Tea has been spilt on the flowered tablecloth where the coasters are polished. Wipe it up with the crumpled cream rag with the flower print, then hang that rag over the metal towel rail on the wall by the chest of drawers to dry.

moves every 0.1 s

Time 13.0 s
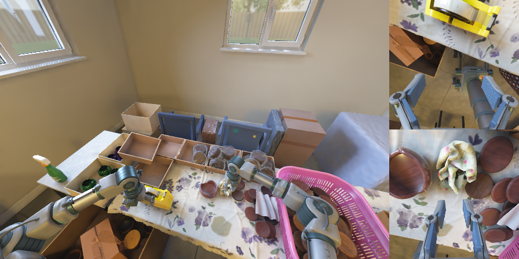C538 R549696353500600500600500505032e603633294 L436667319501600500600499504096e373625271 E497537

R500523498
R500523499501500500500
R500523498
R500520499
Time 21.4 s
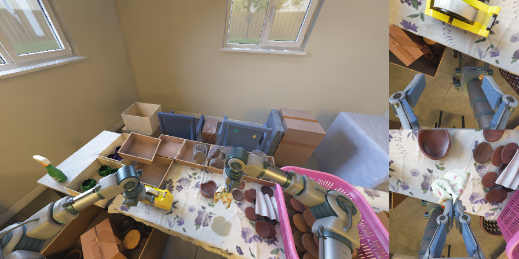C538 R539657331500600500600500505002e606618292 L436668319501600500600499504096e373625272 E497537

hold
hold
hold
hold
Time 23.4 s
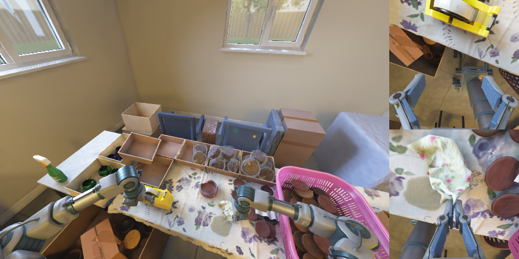C538 R554703316500600498600500505002e620636278 L436668319501600500600499504096e373625272 E497537

R522530479499500500500
R517523484
R511515489499500500500
R500507493e500500501
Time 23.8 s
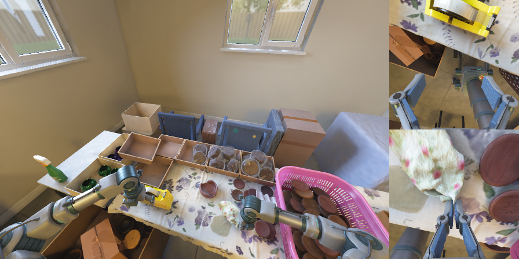C538 R560712310500600496600500505002e625639271 L436668319501600500600499504096e373625272 E497537

R490501497
R478497501500500500500
R468498504
R459499506
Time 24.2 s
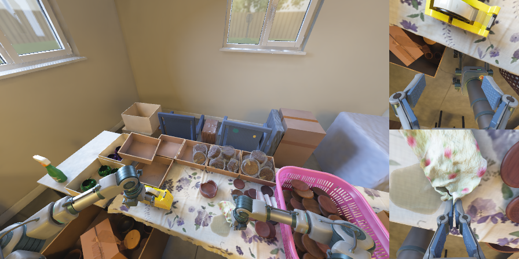C538 R549712311500600496600500505002e620640277 L436667319501600500600499504096e373625272 E497537

R453498508
R449498509
R447498510e457507532
R448498509e456505529
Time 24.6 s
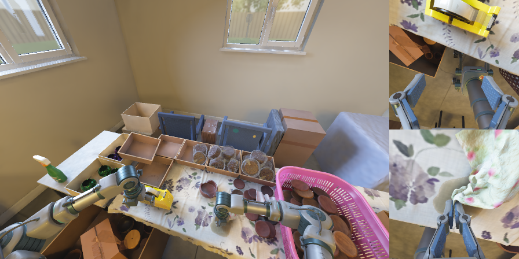C538 R527712316501600496600500505002e604645291 L436667319501600500600499504096e373625272 E497537

R451498508e457505524
R458498506
R466498505
R476499502
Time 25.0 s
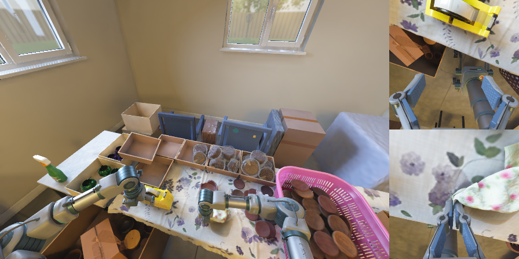C538 R511712319501600496600499505002e588647300 L436668319501600500600499504096e373625272 E497537

R485499498
R497498494
R508498491
R520499488
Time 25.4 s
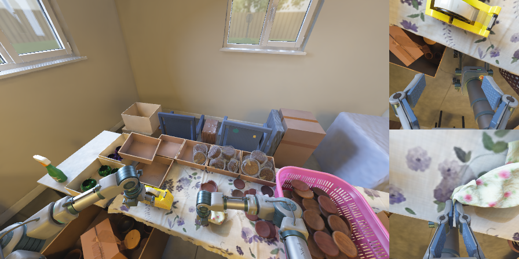C538 R510712316500600496600500505002e586647300 L436668319501600500600499504096e374625272 E497537

R530499485
R538499482
R544499480e540492480
R549499479
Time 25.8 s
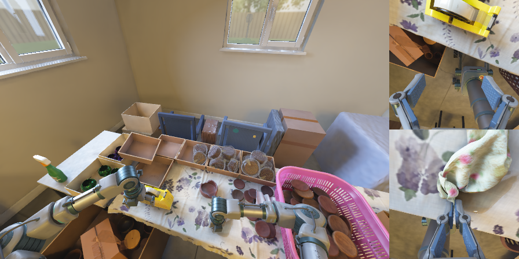C538 R527712308500600497600500505002e601646293 L436668319501600500600499504096e373625272 E497537

R550498479
R549499479
R546499480
R540499481
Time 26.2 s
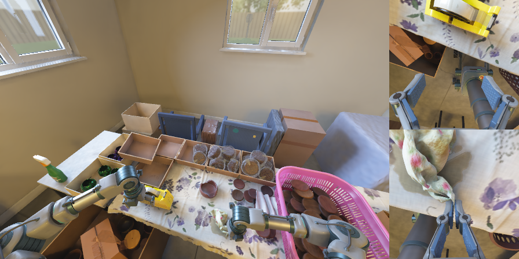C538 R547712300500600497600500505002e619642278 L436668319501600500600499504096e373625272 E497537

R533499483
R522499487
R513499490
R506499494
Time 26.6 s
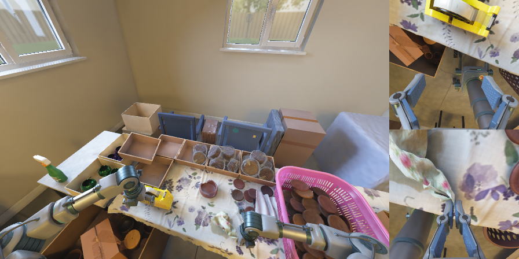C538 R556712295500600496600500505002e627640268 L436668319501600500600499504096e373625272 E497537

hold
hold
hold
hold
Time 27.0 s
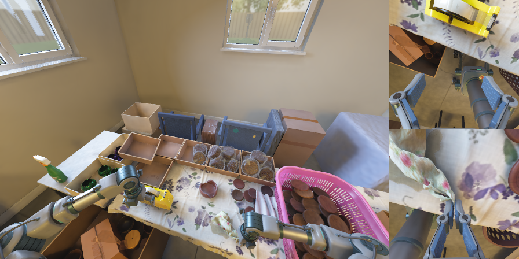C538 R556712294500600496600500505002e628640267 L436668319501600500600499504096e373625272 E497537

R495502499
R489505499
R481504501
R473500503e480506525
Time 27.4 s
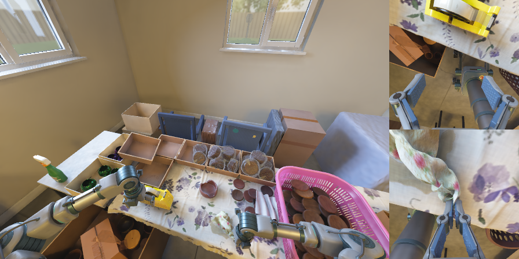C538 R550714295500600496600500505002e624642271 L436668319501600500600499504096e373625272 E497537

R465498506
R459498507
R454499509
R451499510
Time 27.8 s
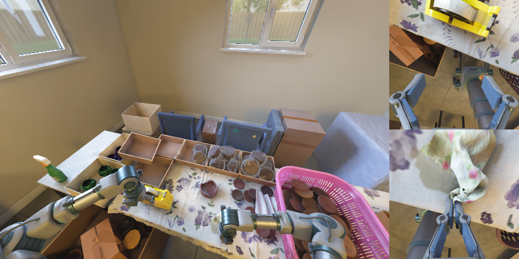C538 R531714299501600496600500505002e611646285 L436668319501600500600499504096e373625272 E497537

R449498510e454509531
R450498509e454506528
R453498509
R457498508
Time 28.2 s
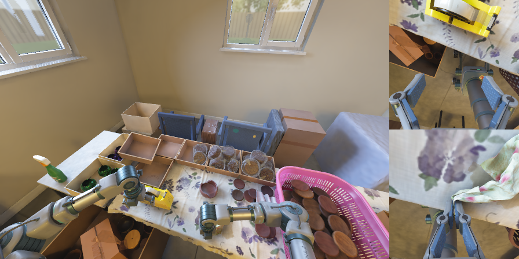C538 R511714303501600496600499505002e591649297 L436667319501600500600499504096e373625272 E497537

R463498507
R470499504
R480499501
R489498499
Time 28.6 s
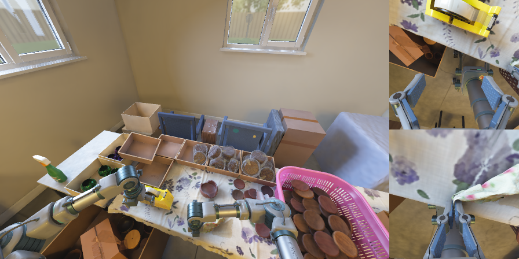C538 R499714305501600496600499505002e578651301 L436667319501600500600499504096e374625272 E497537

R499498497
R507499495
R518499493
R527499491
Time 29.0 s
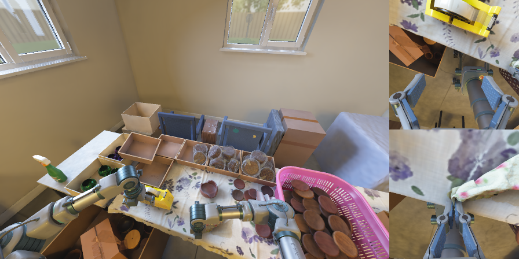C538 R504714303500600497600500505002e581651300 L436668319501600500600499504096e374625272 E497537

R534499488e532495489
R540499485e537493486
R545499484e542493481
R548500484e543494477
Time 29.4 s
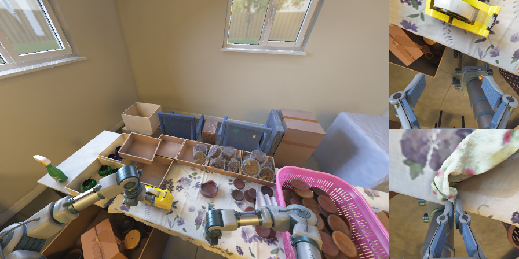C538 R521714297500600497600500505002e597649294 L436668319501600500600499504096e373626272 E497537

R549499483e545491473
R549499483
R546499484
R543499485
